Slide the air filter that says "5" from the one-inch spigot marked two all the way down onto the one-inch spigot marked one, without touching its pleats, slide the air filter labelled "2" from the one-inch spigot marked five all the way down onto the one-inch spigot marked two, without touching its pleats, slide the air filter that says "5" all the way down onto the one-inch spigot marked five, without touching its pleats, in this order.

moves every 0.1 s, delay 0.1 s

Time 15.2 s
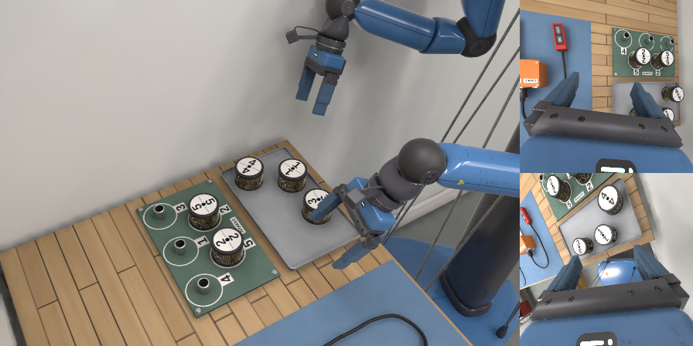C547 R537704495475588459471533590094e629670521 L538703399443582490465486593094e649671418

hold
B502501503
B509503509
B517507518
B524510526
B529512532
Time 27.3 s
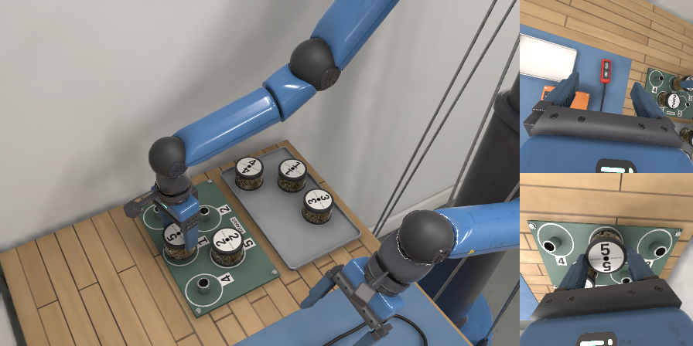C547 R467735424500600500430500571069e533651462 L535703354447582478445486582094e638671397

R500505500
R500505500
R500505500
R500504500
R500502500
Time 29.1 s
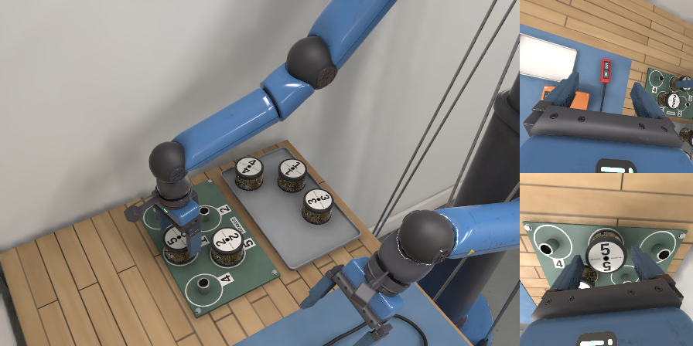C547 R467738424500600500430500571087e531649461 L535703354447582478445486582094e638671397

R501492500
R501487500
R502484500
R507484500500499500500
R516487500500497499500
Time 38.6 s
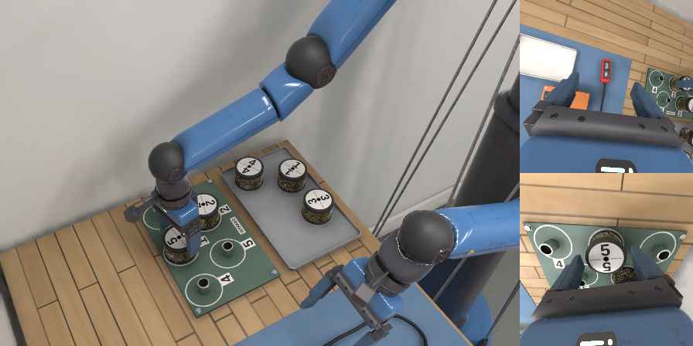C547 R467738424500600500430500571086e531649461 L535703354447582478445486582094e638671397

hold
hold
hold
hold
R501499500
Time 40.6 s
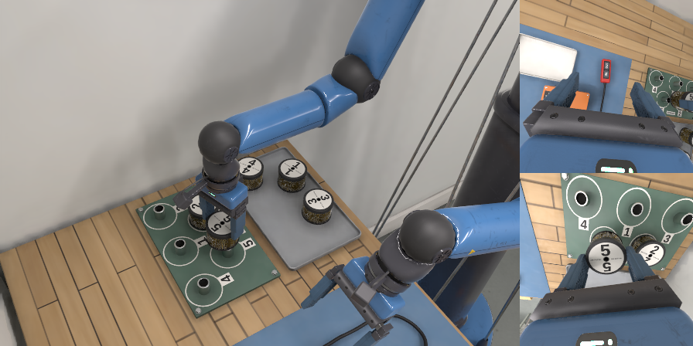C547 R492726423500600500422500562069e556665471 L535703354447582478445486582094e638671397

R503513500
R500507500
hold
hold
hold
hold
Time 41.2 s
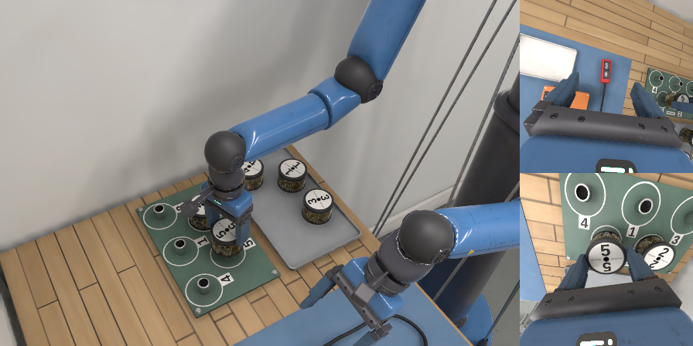C547 R492730423500600499422500562069e557665471 L535703354447582478445486582094e638671397

R500501500
R500503500
R500505500
R500505500
R500505500
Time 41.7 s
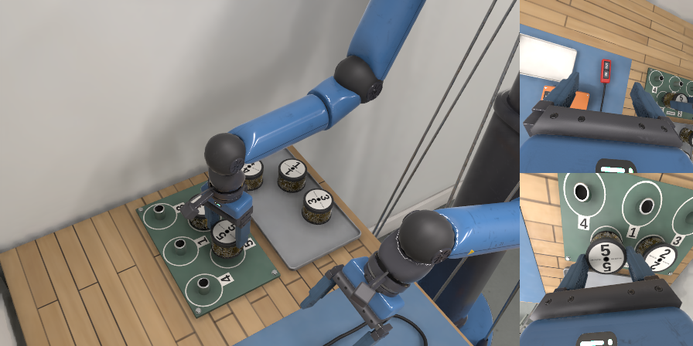C547 R492732423500600500422500562069e556665471 L535703354447582478445486582094e638671397

R500505500
R501505500
R501505500
R500505501
R500505500
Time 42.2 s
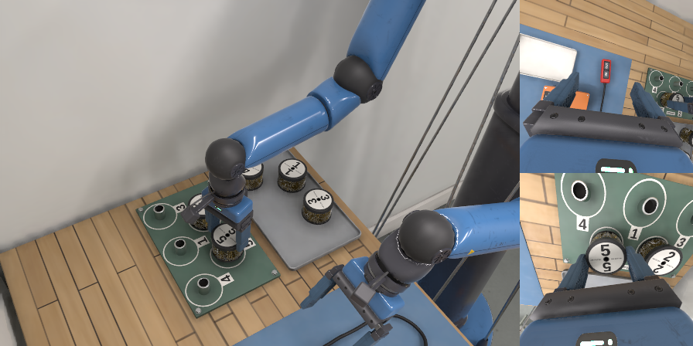C547 R492735423500600500422500562069e556665471 L535703354447582478445486582094e638671397

R500505500
R500505500
R500505500
R500505500
R500505500
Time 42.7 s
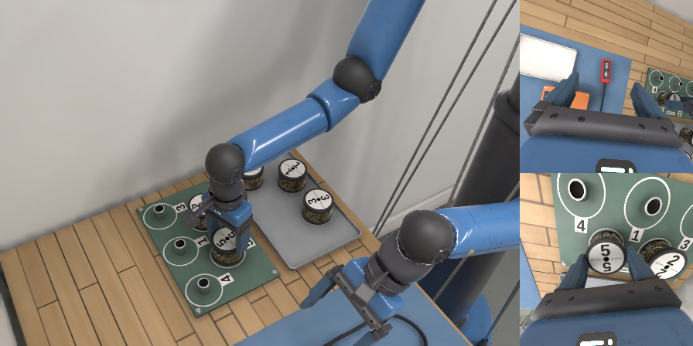C547 R492738423500600500422500562069e556665470 L535703354447582478445486582094e638671397

R501504500
R501502501
hold
hold
R501501501501500500510
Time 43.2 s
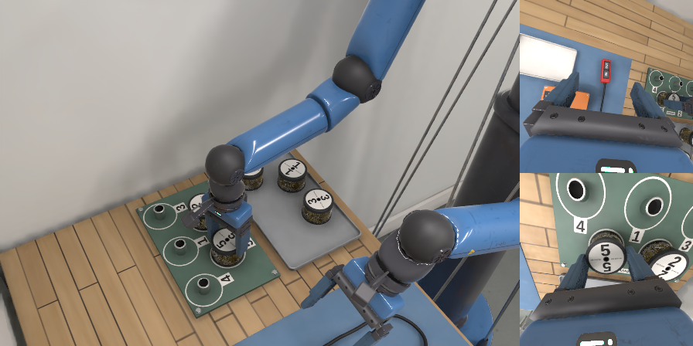C547 R492738423500600499422500562069e555665470 L535703354447582478445486582094e639671397

R501500501501500500518
hold
hold
R500500500
hold
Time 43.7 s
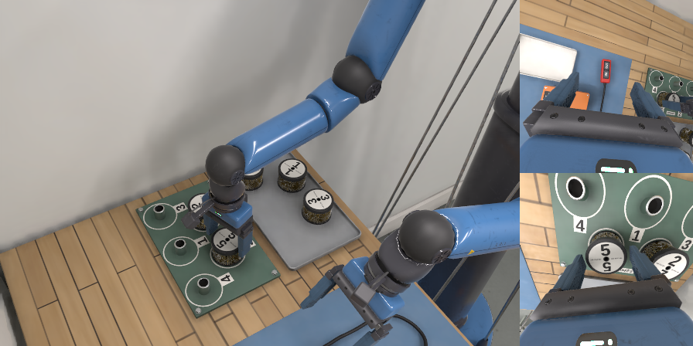C547 R492738423500600500422500562087e556665470 L535703354447582478445486582094e638671397

hold
R500499500
R500496500
R500491500
R501487500
R501483501
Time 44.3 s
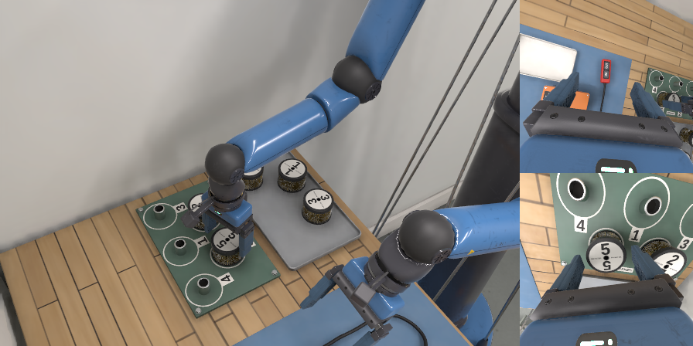C547 R492735423500600500422500562087e556665470 L535703354447582478445486582094e638671397

R502476502
R504471504
R510470507
R516471512
R519475515
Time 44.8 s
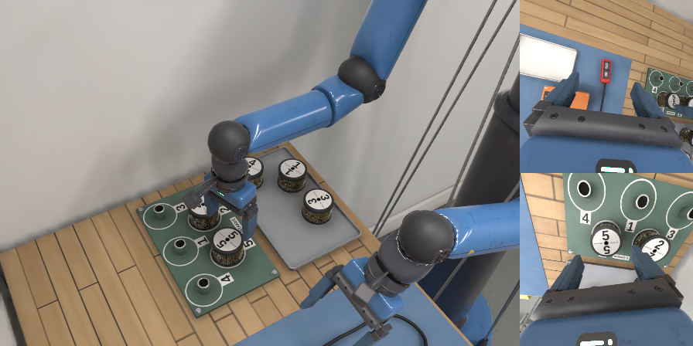C547 R496721425499600500422500562087e561667474 L535703354447582478445486582094e638671397

R520480516500500499500
R517487513
R512493509
R506497504
hold
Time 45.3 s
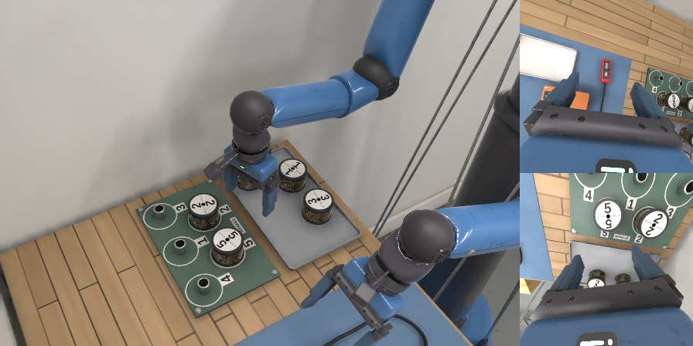C547 R504713432500600500422500562087e567669479 L535703354447582478445486582094e638671397

R500500500
hold
hold
hold
hold
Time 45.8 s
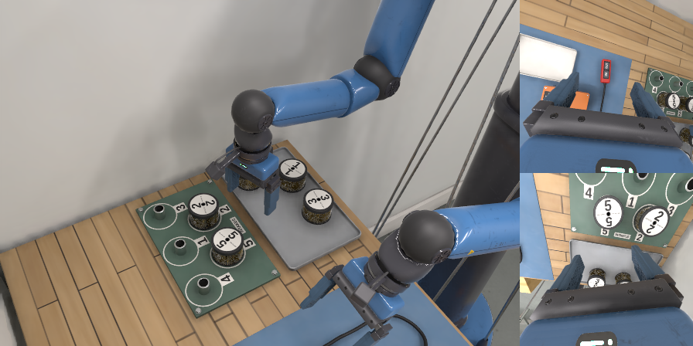C547 R504713432500600500422500562087e567669479 L535703354447582478445486582094e638671397

hold
hold
hold
hold
hold
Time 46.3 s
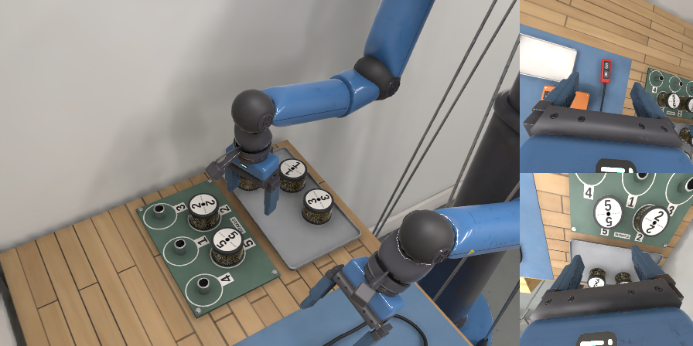C547 R504713432500600500422500562087e567669479 L535703354447582478445486582094e638671397

done
